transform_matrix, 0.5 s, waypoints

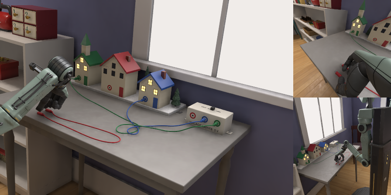R 336 163 809, -38 25 -89, 74 65 -14, 10, tips 22 36 128, 23 78 130, 8 52 90, -13 49 80. Base. Camera -141 -1081 1347, 59 73 -33, 79 -60 9
matrix: -0.548 0.743 -0.384 0.336 0.714 0.655 0.249 0.163 0.436 -0.138 -0.889 0.809; gripper: 0.010; thumb: 0.022 0.036 0.128; index: 0.023 0.078 0.130; middle: 0.008 0.052 0.090; ring: -0.013 0.049 0.080
base: 0.000 0.000 0.000

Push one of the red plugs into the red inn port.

matrix: -0.548 0.744 -0.383 0.328 0.714 0.654 0.249 0.171 0.435 -0.137 -0.890 0.786; index: 0.023 0.077 0.130; middle: 0.007 0.053 0.089; ring: -0.013 0.049 0.079
